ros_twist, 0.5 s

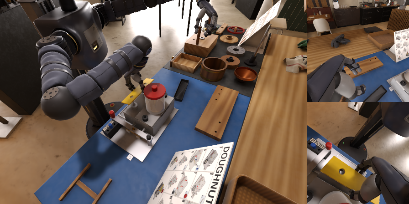R 402 -233 163, 28 -13 -95, -87 39 -30, 49, tips 15 14 124, 24 78 125, 6 78 125, -10 43 56, -22 42 51. L 675 40 318, -29 -50 -82, -87 50 0, 35, tips 15 -22 124, 23 -72 125, 6 -72 125, -10 -40 66, -22 -39 60. Base. Camera 579 -702 625, -15 65 -75, 98 17 -5

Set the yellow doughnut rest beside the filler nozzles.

right_twist: {linear: {x: 0.001, y: 0.003, z: -0.024}, angular: {x: -0.04, y: 0.00, z: 0.02}}
right_gripper: {position: 0.034}
right_thumb: {thumb_x: 0.000, thumb_y: 0.000, thumb_z: 0.000}
right_index: {index_x: 0.000, index_y: 0.000, index_z: 0.000}
right_middle: {middle_x: 0.000, middle_y: 0.000, middle_z: 0.000}
right_ring: {ring_x: 0.000, ring_y: 0.000, ring_z: 0.000}
right_little: {little_x: 0.000, little_y: 0.000, little_z: 0.000}
left_twist: {linear: {x: 0.000, y: 0.000, z: 0.000}, angular: {x: 0.00, y: 0.00, z: 0.00}}
left_gripper: {position: 0.035}
left_thumb: {thumb_x: 0.000, thumb_y: 0.000, thumb_z: 0.000}
left_index: {index_x: 0.000, index_y: 0.000, index_z: 0.000}
left_middle: {middle_x: 0.000, middle_y: 0.000, middle_z: 0.000}
left_ring: {ring_x: 0.000, ring_y: 0.000, ring_z: 0.000}
left_little: {little_x: 0.000, little_y: 0.000, little_z: 0.000}
cmd_vel: {linear: {x: 0.000, y: 0.000}, angular: {z: 0.000}}
